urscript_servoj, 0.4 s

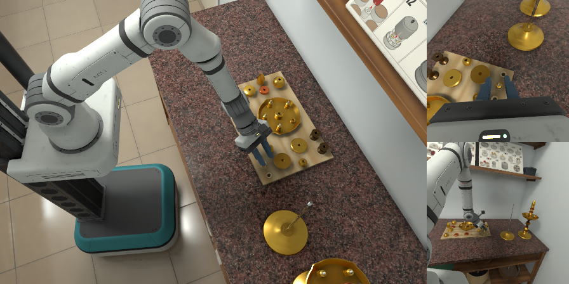R joints -2 50 111 -105 33 -28, 642 -95 76, 43 -51 -75, -76 -65 0, 29. Torso joints 605. Base. Camera 456 -515 1060, 2 45 -89, 100 -8 -2
servoj([-0.0371, 0.8776, 1.9353, -1.8396, 0.5729, -0.4947])
rq_move(189)
set_torso([0.605])
set_base([0.000, 0.000, 0.0000])

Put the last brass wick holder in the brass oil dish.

servoj([-0.0340, 0.9257, 1.9175, -1.8876, 0.5807, -0.4414])
set_base([0.000, 0.000, 0.0001])
